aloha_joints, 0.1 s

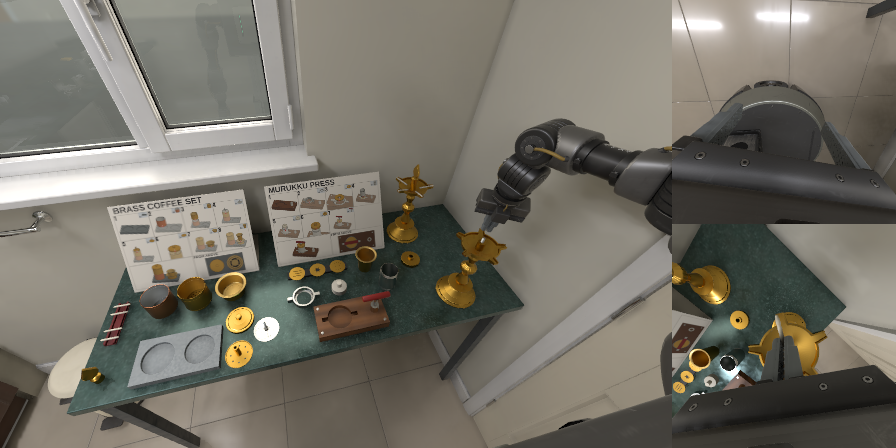R joints 89 58 -97 75 -75 -9 -38, 574 -552 1091, 18 -13 -98, -58 -82 0, 4. L joints -16 10 -28 24 1 1 -73, 14 312 523, 11 -2 -99, 97 -21 11, 110. Torso joints 924. Base. Camera 130 -18 1624, 71 -16 -69, -22 -98 0
[-0.280, 0.170, -0.488, 0.412, 0.019, 0.023, -1.271, 1.00, 1.551, 1.009, -1.688, 1.304, -1.304, -0.149, -0.668, 0.03, 0.924, 0.000, 0.000, 0.000]

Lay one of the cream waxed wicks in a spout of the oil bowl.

[-0.280, 0.170, -0.488, 0.412, 0.019, 0.022, -1.271, 1.00, 1.500, 0.993, -1.695, 1.265, -1.251, -0.152, -0.686, 0.00, 0.924, 0.000, 0.000, 0.000]
